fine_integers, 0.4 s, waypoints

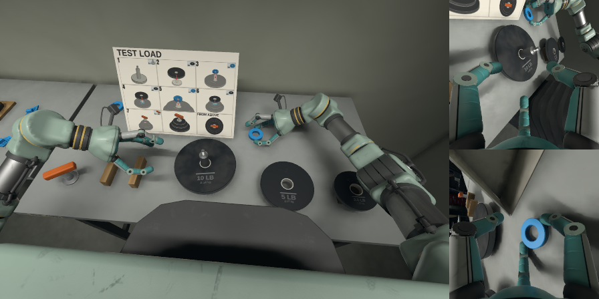R 588 -72 29, 3 80 -60, -2 -60 -80, 68, tips 0 -47 146, 34 19 148, -34 19 148. L 390 239 150, 21 -79 -57, 15 -56 82, 84, tips 0 50 147, 43 -24 146, -43 -25 147. Base. Head 5 56. Camera 96 7 625, 55 4 -83, 8 -100 0
58778,-7174,2874,-22118,356,-183,6754,0,-4670,14640,3449,1927,14804,-3425,1885,14771,39024,23900,15000,21686,2816,1494,8366,0,5034,14681,4277,-2434,14635,-4322,-2501,14660,0,0,0,803,9779

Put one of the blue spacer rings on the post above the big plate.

51623,-1673,14993,-22144,270,-148,5274,0,-4688,14627,3071,1819,14724,-3094,1811,14730,39019,23890,15010,21689,2817,1493,8400,0,5024,14651,4303,-2463,14637,-4326,-2482,14658,5,-5,-1,809,9763
